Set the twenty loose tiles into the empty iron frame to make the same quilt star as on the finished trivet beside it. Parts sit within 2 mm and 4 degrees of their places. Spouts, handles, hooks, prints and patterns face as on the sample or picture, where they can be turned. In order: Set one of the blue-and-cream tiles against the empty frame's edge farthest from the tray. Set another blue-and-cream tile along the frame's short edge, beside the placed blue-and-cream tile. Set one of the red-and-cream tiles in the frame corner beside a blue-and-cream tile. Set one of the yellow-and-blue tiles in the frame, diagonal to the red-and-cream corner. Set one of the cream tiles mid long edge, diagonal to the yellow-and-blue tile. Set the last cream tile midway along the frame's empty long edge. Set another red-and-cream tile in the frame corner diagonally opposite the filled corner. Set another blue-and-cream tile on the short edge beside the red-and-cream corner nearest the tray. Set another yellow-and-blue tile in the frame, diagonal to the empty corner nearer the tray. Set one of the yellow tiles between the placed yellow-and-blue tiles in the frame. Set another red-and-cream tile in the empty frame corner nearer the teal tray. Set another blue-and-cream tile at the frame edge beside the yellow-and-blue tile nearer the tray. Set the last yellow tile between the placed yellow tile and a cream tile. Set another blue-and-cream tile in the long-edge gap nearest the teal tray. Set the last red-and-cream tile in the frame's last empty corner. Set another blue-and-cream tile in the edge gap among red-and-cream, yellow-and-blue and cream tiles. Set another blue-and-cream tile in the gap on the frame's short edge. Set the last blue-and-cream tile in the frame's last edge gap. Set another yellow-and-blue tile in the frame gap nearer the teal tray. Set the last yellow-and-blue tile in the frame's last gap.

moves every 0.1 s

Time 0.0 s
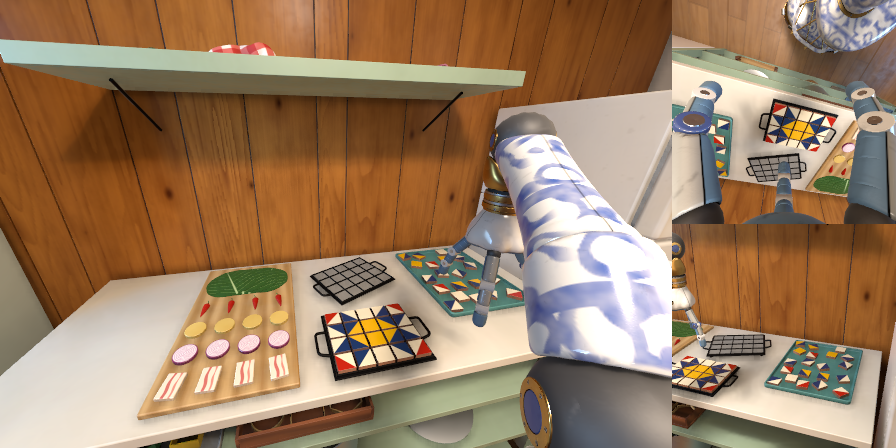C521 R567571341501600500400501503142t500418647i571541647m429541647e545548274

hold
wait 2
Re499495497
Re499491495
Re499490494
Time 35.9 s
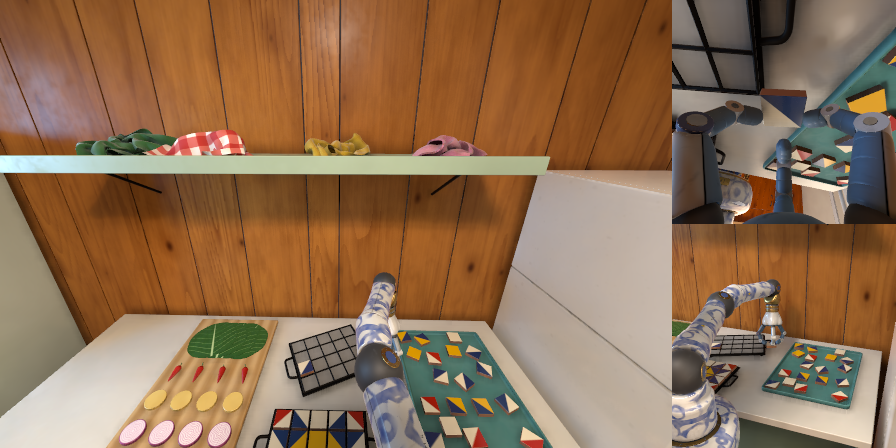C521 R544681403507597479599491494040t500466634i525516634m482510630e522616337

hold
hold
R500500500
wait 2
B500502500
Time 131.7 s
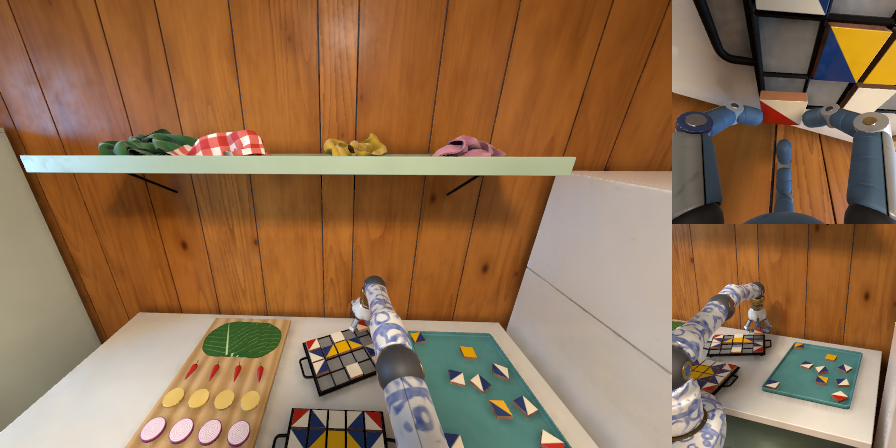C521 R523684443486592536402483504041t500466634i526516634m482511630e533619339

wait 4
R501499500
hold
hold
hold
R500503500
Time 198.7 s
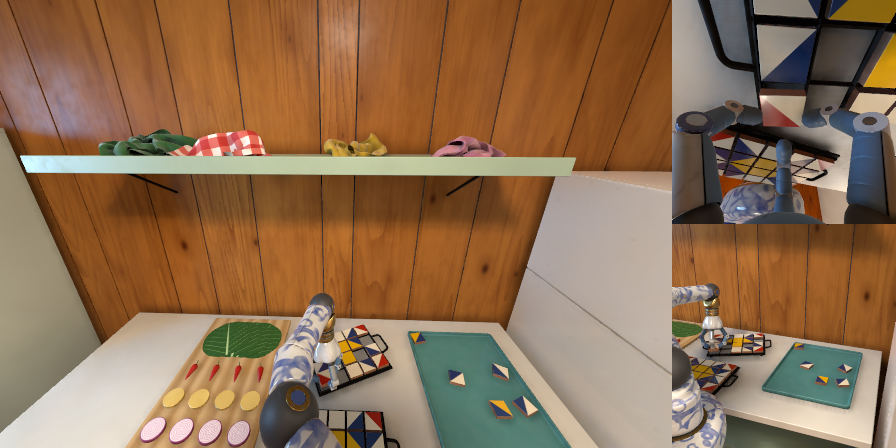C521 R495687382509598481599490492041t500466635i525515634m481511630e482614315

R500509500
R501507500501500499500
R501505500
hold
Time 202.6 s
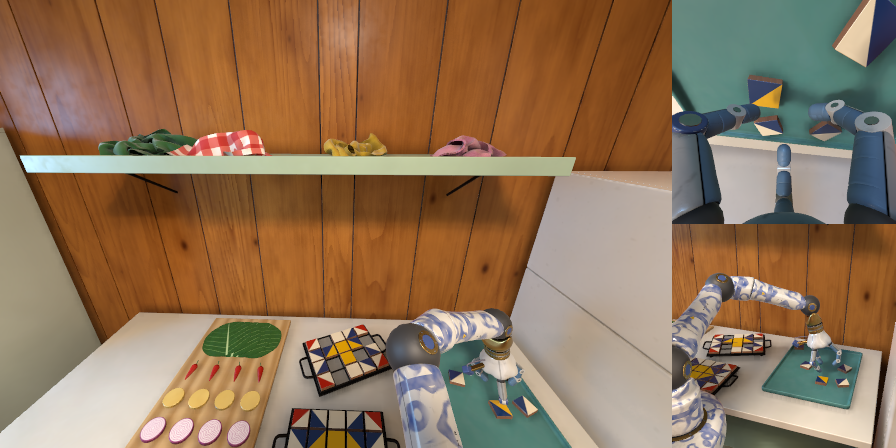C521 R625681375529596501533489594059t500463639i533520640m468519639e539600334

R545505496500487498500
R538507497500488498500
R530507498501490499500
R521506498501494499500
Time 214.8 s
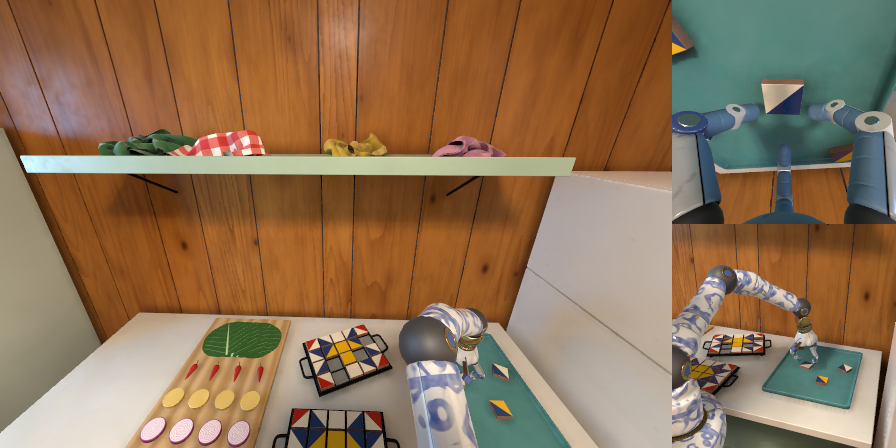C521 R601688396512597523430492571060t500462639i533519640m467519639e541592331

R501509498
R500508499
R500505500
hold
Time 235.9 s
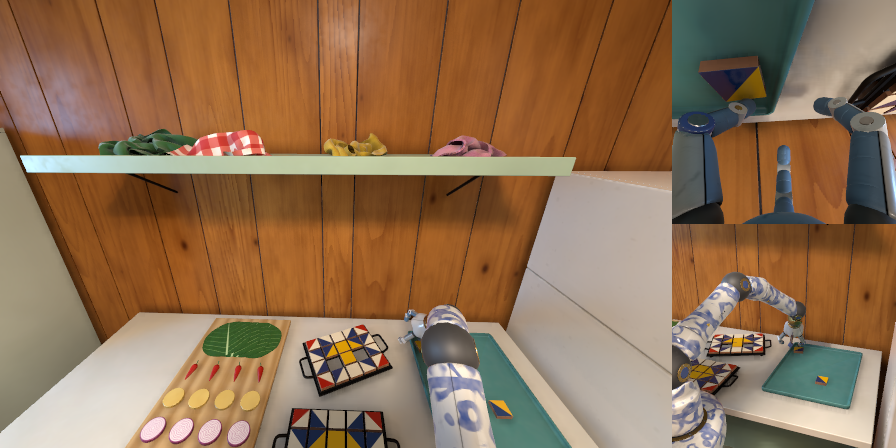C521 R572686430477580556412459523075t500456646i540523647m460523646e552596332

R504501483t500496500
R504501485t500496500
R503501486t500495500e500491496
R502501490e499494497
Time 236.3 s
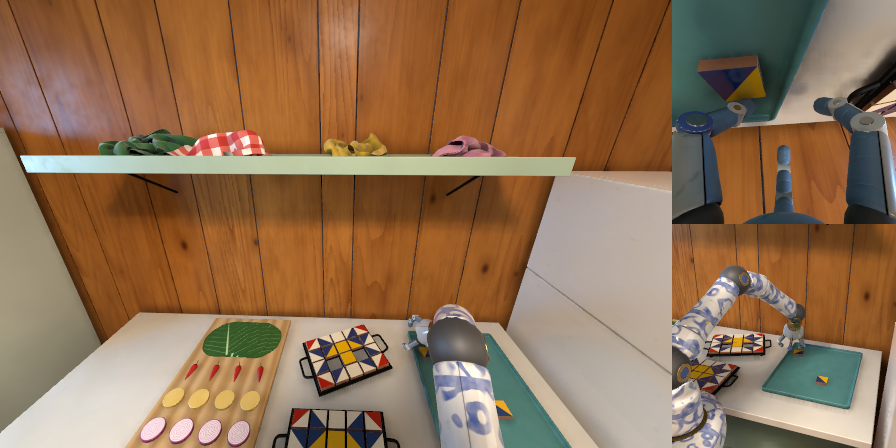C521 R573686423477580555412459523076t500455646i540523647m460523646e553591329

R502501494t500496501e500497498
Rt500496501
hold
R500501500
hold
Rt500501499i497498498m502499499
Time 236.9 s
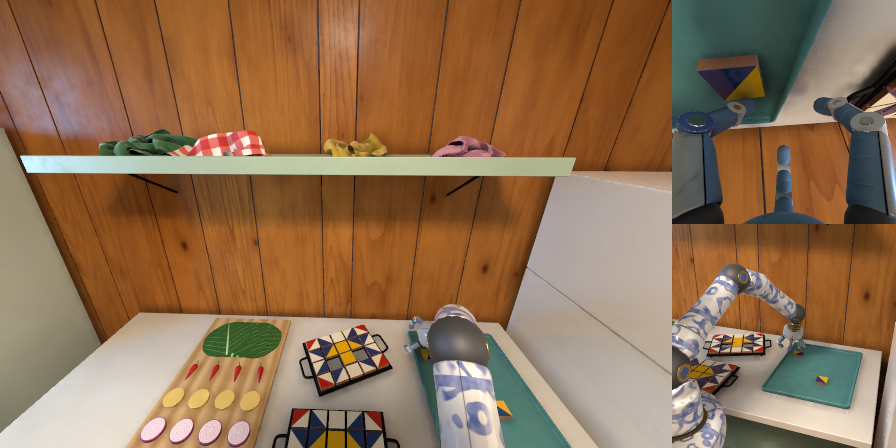C521 R574686421477580555412459523076t500454647i540523647m460523646e553590329

Rt500504497i495497496m504498497
R500500500t500505497m505497495
R500498500t500506494i496498494m505498494
R501497500500502500500t500504499i496498499m504498499
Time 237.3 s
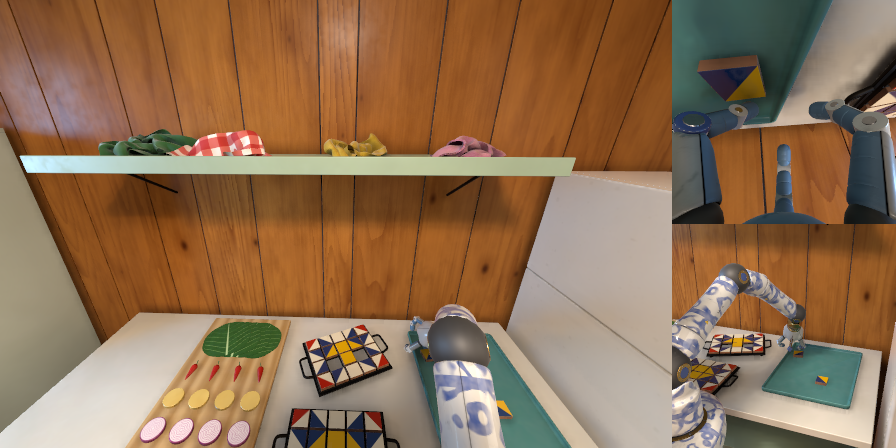C521 R574686421477580555412459524062t500461642i533519641m467519641e553590329

R502497500499505499500t500501498i499500498m501500498
R502497500498509499500t500501500i499499500m502499500
R503498499497512499500t500504498i495497498m505497498
R504499498496515498500t500501500i500499500m501500500
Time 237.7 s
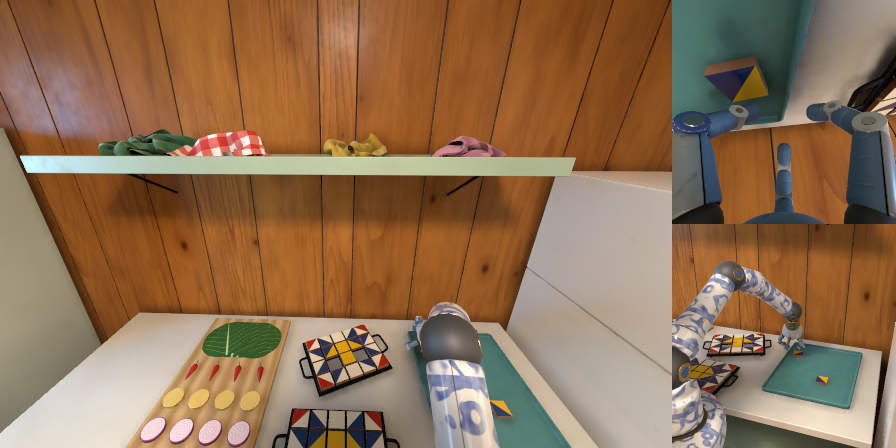C521 R575685421487583555416461538055t500464641i530518640m470518640e549588328

R505500498496517498500t500499499i502501499m498501500
R504500498495518498500t500498499m497502500
R505501498494518499500
R505501498495518499500
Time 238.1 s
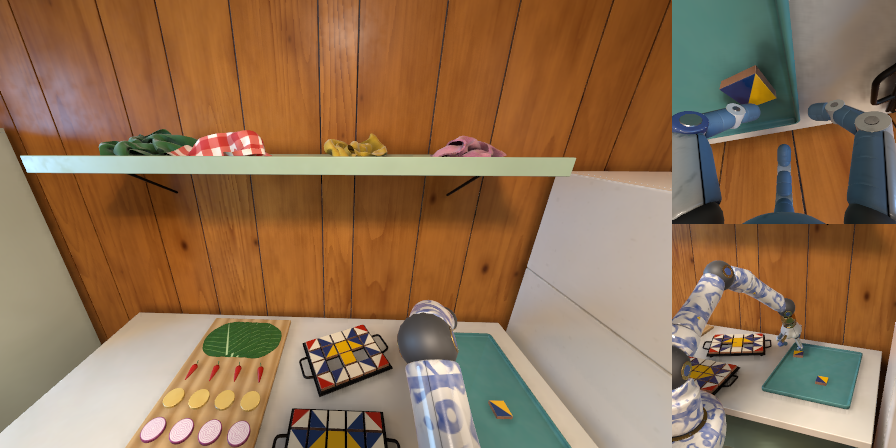C521 R578685420503586550429467562060t500462640i533519640m467519640e540589329

R505501498495518499500e473513506
R505500498495518499500e473517507
R505501498494518500500
R506501498495518500500
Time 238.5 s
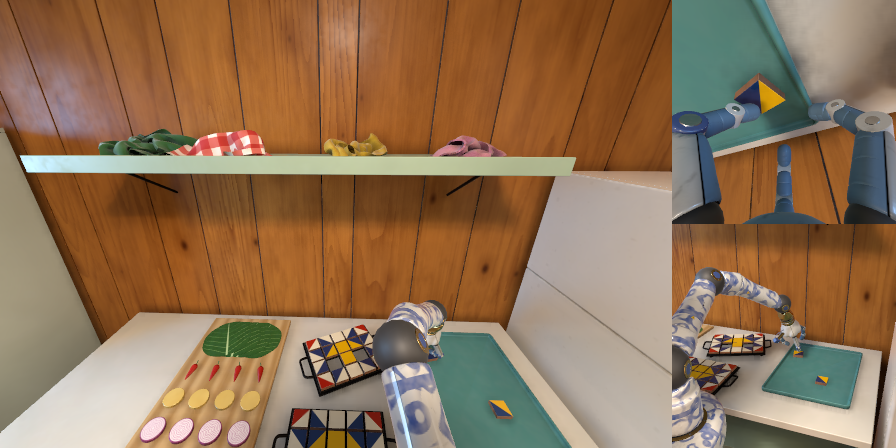C521 R581685419516590541448473581060t500462640i533519640m467519640e529595331

R506501498495519500500
R506500497495519501500
R506501497495518502500
R506501497495518502500
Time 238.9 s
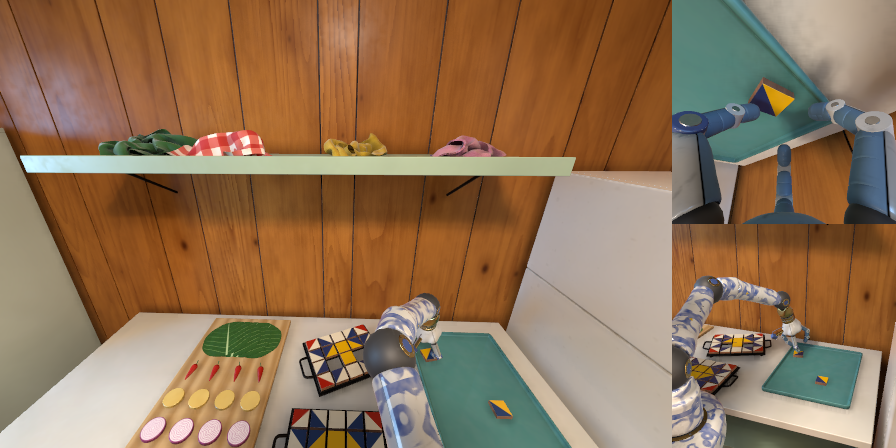C521 R584685417524593528473479594060t500462640i533519640m467519640e526603334

R506501497495518502500
R507500497495518502500
R507501497495518502500
R506501497496518503500
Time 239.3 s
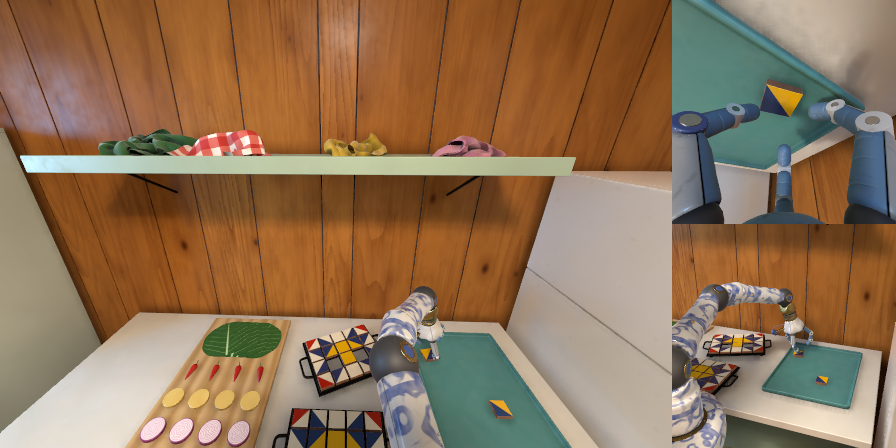C521 R587685416528595514501485599060t500462640i533519640m467519640e529610337

R506501497496517503500
R506502497496516503500
R505502497497513503500
R504502498498510502500
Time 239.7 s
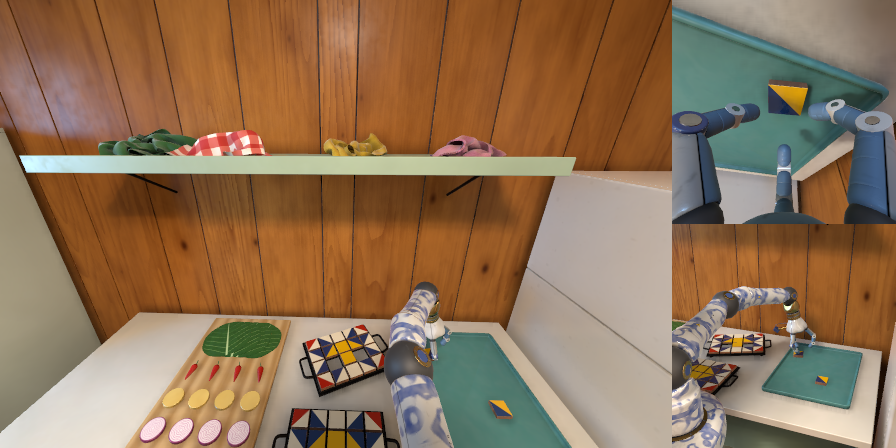C521 R589686414526597503523490597060t500462640i533519640m467519640e537616339

R503502498499508501500
R502501499500505501500
R501500499500502501500
hold
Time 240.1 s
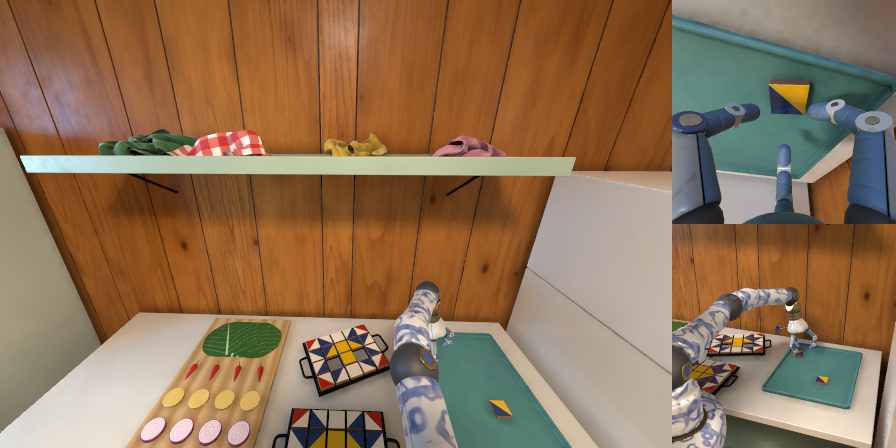C521 R590687414525597501530491595060t500462640i533519640m467519640e541618339

hold
hold
R500500500
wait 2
R500503502
R500507503500501499500
R500509503
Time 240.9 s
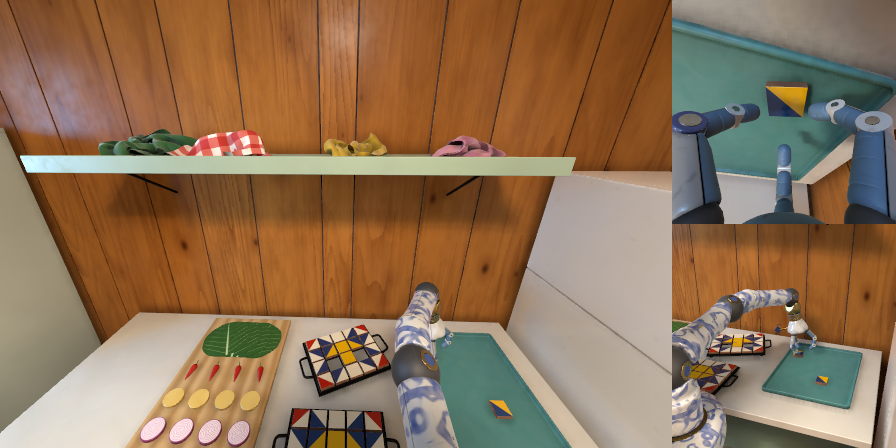C521 R589689414525597501530491595060t500462640i533519640m467519640e542620339

R500508502501500499500
R500507500
R500505500
hold
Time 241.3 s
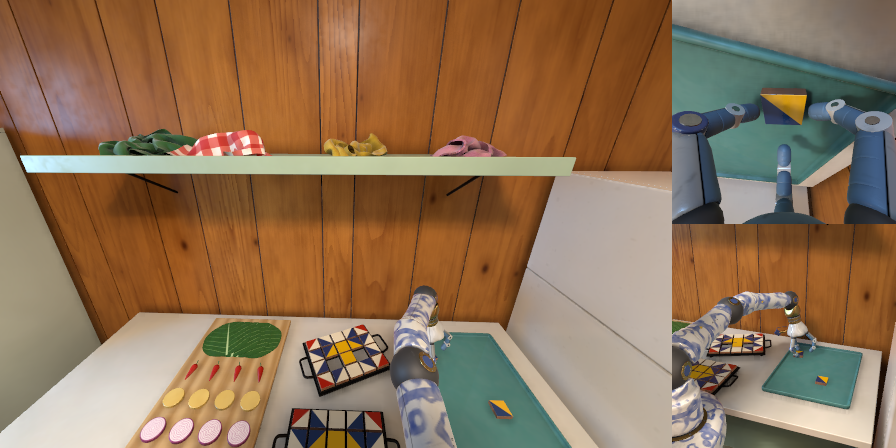C521 R589692415526597502530490595060t500462640i533519640m467519640e541621340

R500500500
hold
hold
hold
R499500500t500504496i495497494m504497494
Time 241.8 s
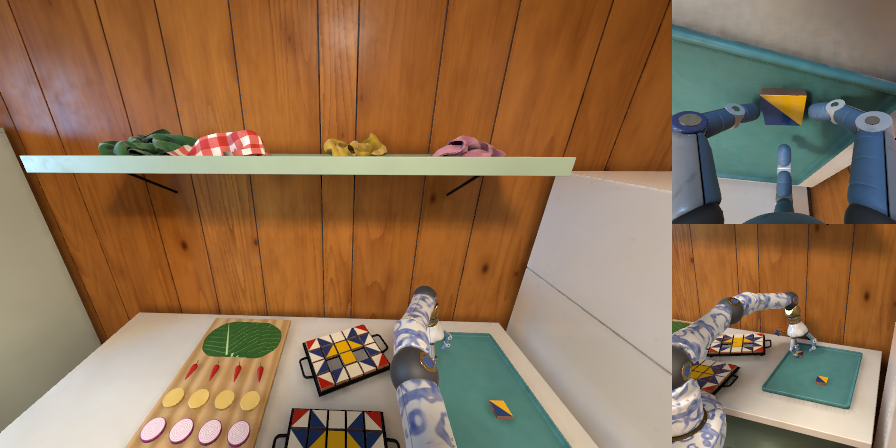C521 R589692415526597502530490595060t500462639i533519639m467519640e541621340

Rt500506493
R499501500i496498494m504498494
Rt500501498i496498497m504498497
R500501500i496498499m504498499
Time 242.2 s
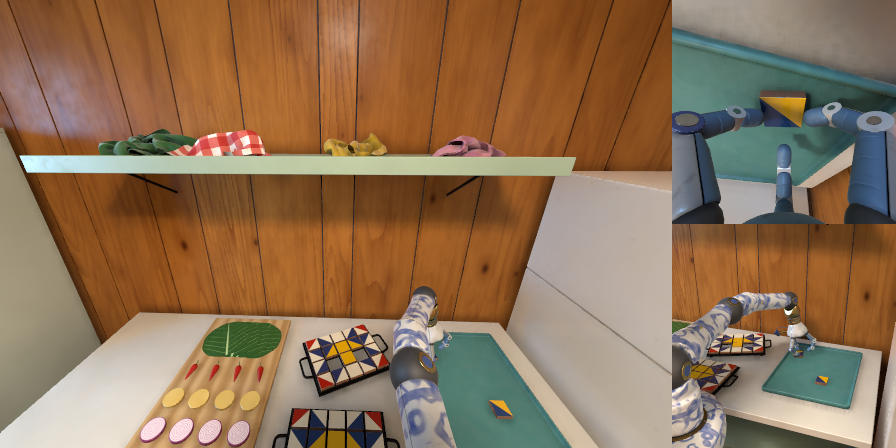C521 R589692415526597502530490595047t500467633i527515633m473516633e541621340

Rt500501500
Ri499500500
R500499500t500501502i497498499m502499499
R500496500t500504501i495495497m505497497
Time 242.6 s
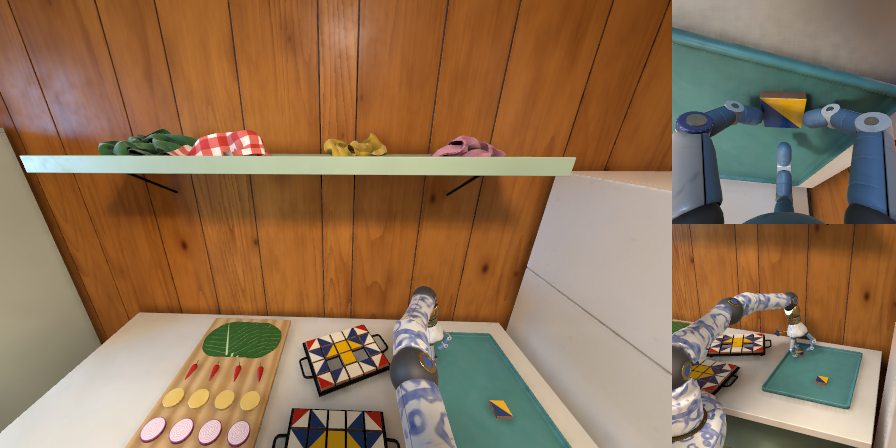C521 R589692415526597502530490595045t500466635i525516633m476514632e541621340

R500492499t500506500i492494496m507496496
R498487499t500506498i494494496
R494484500t500509494i493493496m505497498e494494499
R485482500499499500500i494492497e488493498
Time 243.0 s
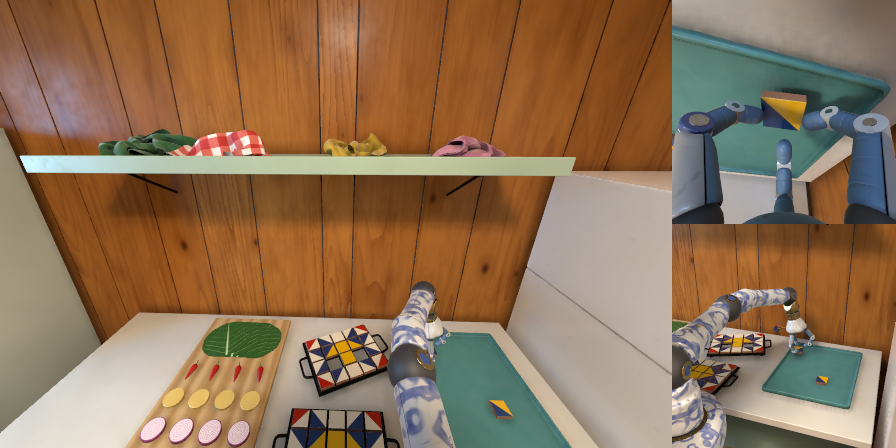C521 R587686415526597502530490595039t500467635i523517632m483510629e539619339

R475482499499497500500t500508494m502499500e479488497
R463486499500496501500t500507496i495490497e470485495
R454490499500495501500t500506497i495489496m499500501e465487494
R449495500500494501500i496490496m498501501e465491493
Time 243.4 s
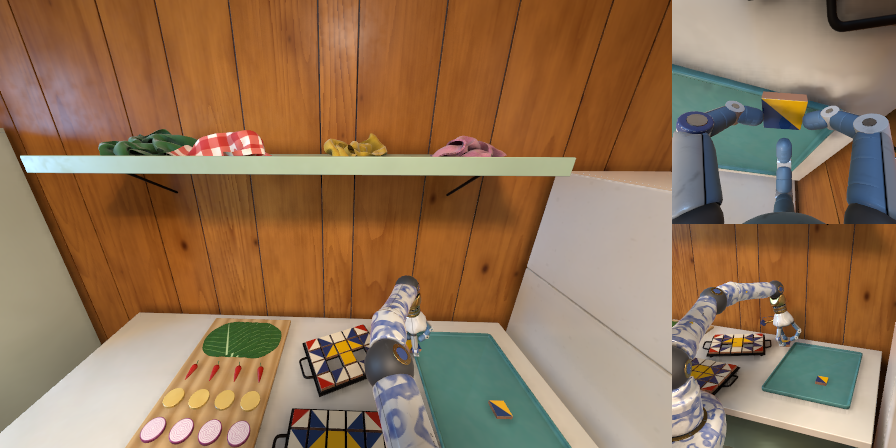C521 R570681415525597504523490597038t500467634i524517633m483510629e527613337

R447498500500494501500t500505498i497491497e466494492
R446500499499494501500m498501501
R446501499499495501500
R449502499500495501500
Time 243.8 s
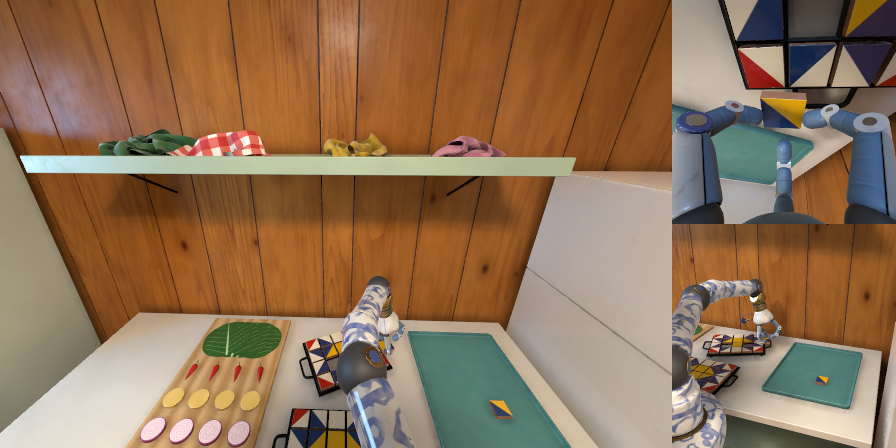C521 R546681414524597505515491598040t500466634i525516634m482511630e513611333

R452503499500495501500
R459504499500495501500t500506497i495491496
R467505500499496501500
R478505500499498501500
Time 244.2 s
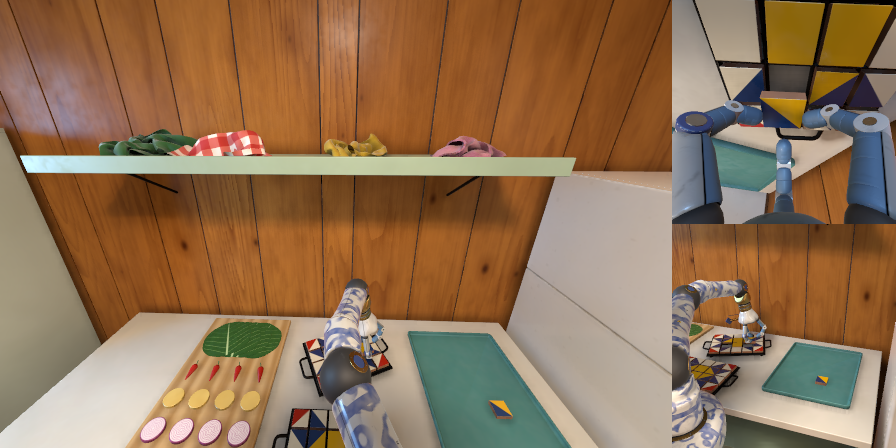C521 R529683414522597506509492599041t500466634i525516634m481511630e505611330

R486504500500498501500
R493502500
Re497504499
hold
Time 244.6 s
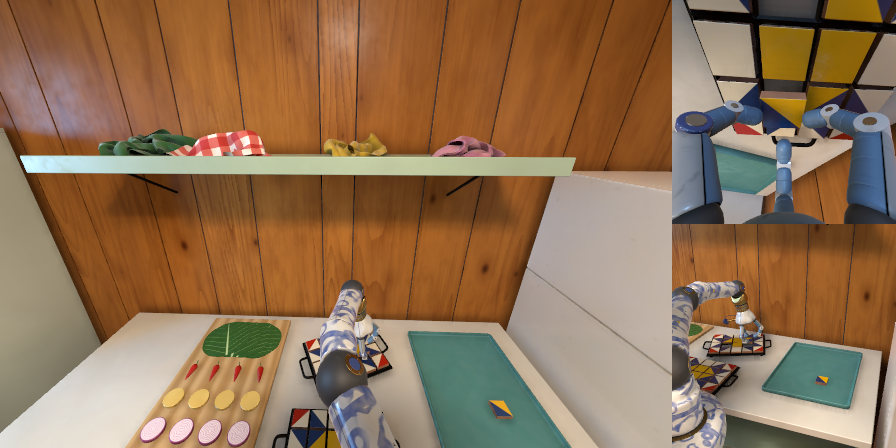C521 R527684414522597507507491599041t500466634i525516634m481511630e504613330

hold
R500500500
hold
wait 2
R500503499501501499500
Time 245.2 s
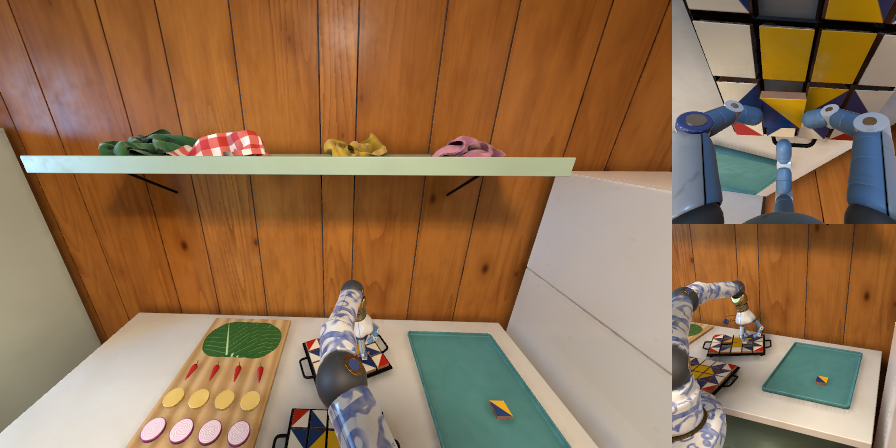C521 R527684414522597507508491599041t500466634i525516634m481511630e504613330

R499506499502502497500
R498508499501501497500
R499509500501501498500
R500507500
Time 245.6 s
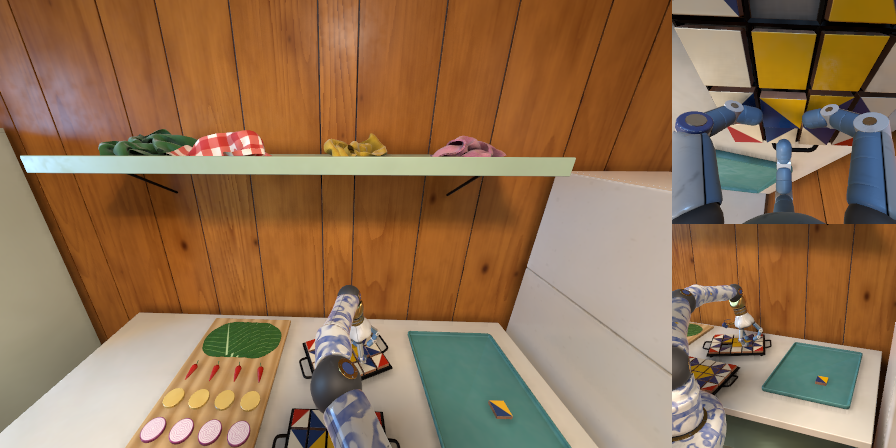C521 R526688414525596508509489599041t500466634i525516634m481511630e501615329

R500504499
R500502499
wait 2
Rt500505498i496494497
R500499500t500502499i499498499
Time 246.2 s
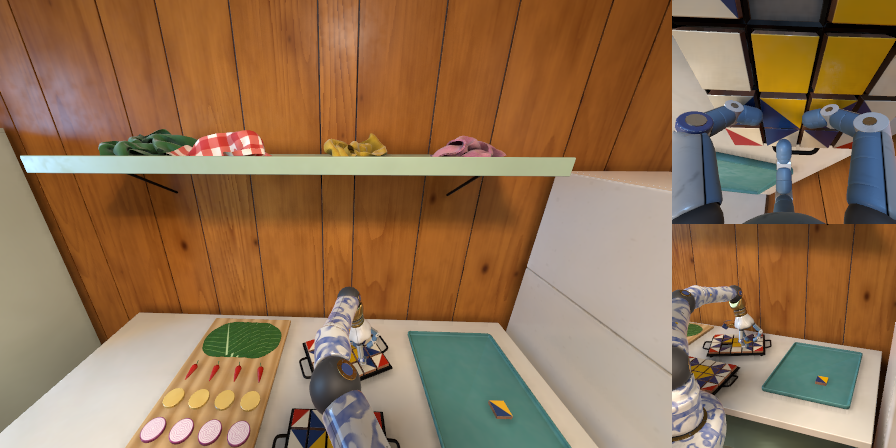C521 R526689414525596508509489599041t500466634i525516634m481511630e501615329

R500497500t500499501i501500500
R500496500t500498502i501501500m499501500
R500496500i502501500m498501500
R500495500t500496505i506503504m490506504
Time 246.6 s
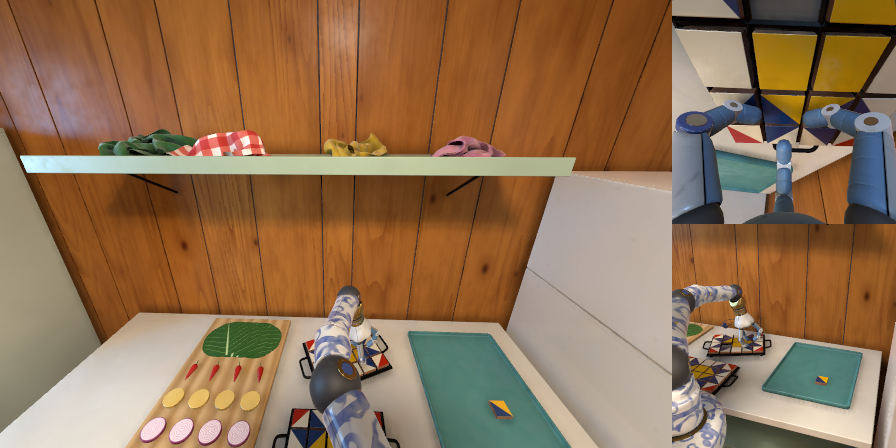C521 R526688414525596509509489599043t500464636i526517634m481511630e501615329

R502492499t500495507i507503506m487507509
R506490497t500498504m489506508
R513489494500502500500t500499501
R522489490499503500500t500501499
